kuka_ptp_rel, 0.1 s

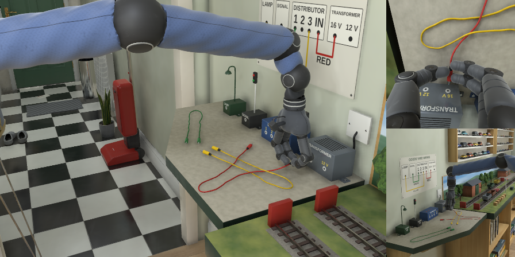R joints 102 19 -124 51 -70 26 21, 1044 -269 33, 5 1 -100, -24 97 0, 1, tips 0 -14 159, 15 8 160, -15 11 161. Torso joints 707. Base. Camera 562 -1210 577, 18 91 -38, 98 -20 -2

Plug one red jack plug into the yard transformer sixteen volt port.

PTP_REL {A1 -0.06, A2 -0.04, A3 -0.01, A4 -0.11, A5 0.02, A6 0.02, A7 -0.04}
GRIP(0.0)
